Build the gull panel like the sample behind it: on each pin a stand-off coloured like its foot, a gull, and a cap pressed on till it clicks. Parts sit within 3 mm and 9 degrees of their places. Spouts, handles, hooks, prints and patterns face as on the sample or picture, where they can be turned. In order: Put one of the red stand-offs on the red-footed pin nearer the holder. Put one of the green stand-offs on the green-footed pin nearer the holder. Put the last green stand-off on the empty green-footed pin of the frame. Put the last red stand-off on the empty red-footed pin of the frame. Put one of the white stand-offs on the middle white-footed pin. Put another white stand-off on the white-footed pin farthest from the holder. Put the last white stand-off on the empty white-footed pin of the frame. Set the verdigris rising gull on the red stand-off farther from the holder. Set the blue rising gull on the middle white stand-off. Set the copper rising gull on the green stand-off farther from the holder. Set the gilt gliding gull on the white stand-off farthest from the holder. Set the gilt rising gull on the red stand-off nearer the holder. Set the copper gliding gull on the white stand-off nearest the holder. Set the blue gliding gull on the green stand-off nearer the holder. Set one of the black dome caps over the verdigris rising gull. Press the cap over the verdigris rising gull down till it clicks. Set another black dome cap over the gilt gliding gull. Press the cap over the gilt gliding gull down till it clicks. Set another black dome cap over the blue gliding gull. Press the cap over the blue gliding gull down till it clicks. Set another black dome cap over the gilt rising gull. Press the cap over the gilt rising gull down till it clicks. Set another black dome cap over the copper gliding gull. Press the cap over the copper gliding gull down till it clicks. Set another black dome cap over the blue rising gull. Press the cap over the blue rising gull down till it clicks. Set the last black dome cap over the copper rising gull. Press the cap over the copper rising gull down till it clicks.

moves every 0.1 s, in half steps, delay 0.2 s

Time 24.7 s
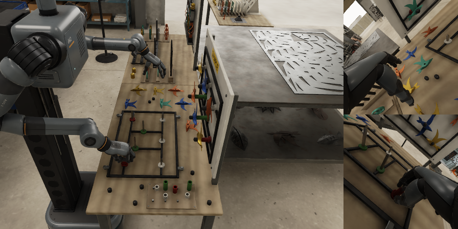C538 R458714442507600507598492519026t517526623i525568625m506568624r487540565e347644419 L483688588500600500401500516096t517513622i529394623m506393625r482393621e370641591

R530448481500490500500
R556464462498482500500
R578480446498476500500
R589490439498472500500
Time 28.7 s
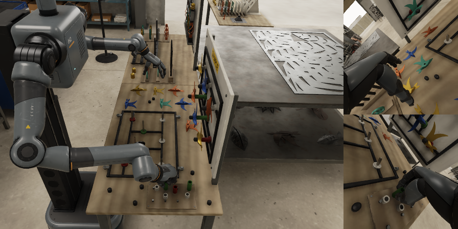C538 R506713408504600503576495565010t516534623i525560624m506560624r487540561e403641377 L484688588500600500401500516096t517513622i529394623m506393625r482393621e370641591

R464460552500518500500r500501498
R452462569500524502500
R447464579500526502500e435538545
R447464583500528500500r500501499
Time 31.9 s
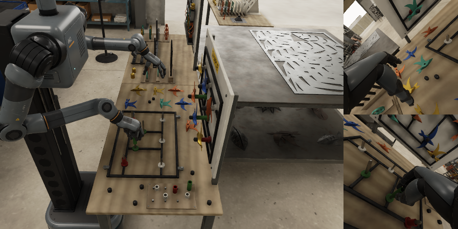C538 R467709467507600500600493502010t516534623i525560624m506560624r487542557e362656422 L483688588500600500401500516096t517513622i529394623m506393625r482393621e370641591

R500514500t499499500i500501500r500499500
R500506500t500498500i500502500m500502500
Rt500498500i500502500m500503500
Rt500495500i500505500m500506500r500500502
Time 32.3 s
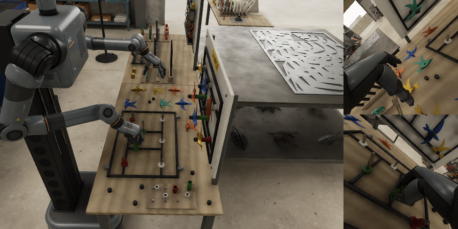C538 R467714467507600500600493502014t516532623i525562624m506562624r487542557e363656422 L483688588500600500401500516096t517513622i529394623m506393625r482393621e370641591

Rt500495500r500499505
Rr500498506
R500496500i500502500r500499506
R500484500r500500505
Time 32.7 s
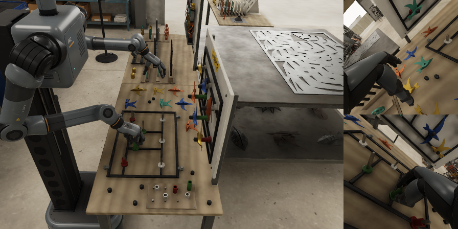C538 R467714467507600500600493502023t516527623i525567624m506567624r487541560e363656422 L483688588500600500401500516096t517513622i529394623m506393625r482393621e370641591

R500470500e499498494
R500452500r500500502e499498492
R502442496
R518446482500498500500
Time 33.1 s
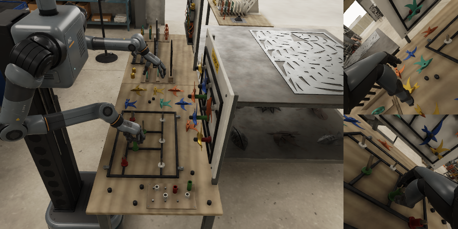C538 R467708467507600500600493501025t516526623i525568624m506568624r487540566e362656421 L483688588500600500401500516096t517513622i529394623m506393625r482393621e370641591

R538456466500494500500
R558472448500490500500
R572486433500488500500
R578496428500488500500
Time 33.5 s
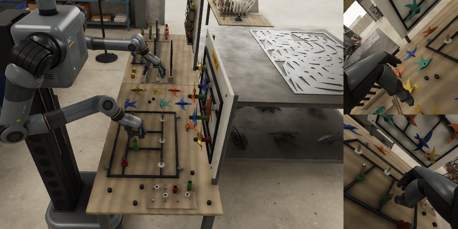C538 R472699462507600501600493504025t516526623i525568624m506568624r487540566e368658417 L483688588500600500401500516096t517513622i529394623m506393625r482393621e370641591

R578500428500488500500
R578502428500488500500
R576502430500488500500
R578502430500486498500
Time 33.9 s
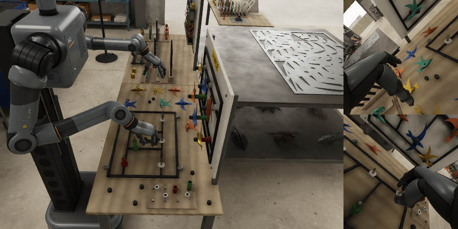C538 R489698447506600501599494513025t516526623i525568624m506568624r487540566e382659406 L484688588500600500401500516096t517513622i529394623m506393625r482393621e370641591

R578502428500486498500
R578504428500488500500
R576508430500488500500
R576516432500488500500
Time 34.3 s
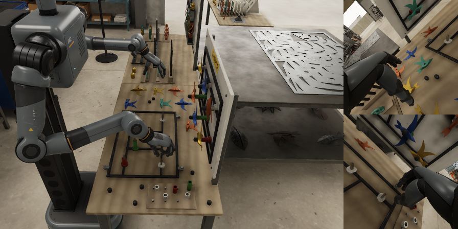C538 R506699431506600501597494523025t516526623i525568624m506568624r487540566e397656395 L483688588500600500401500516096t517513622i529394623m506393625r482393621e370641591

R576522432500488498500
R571526435500488498500
R563526442500490500500
R544520461500494500500
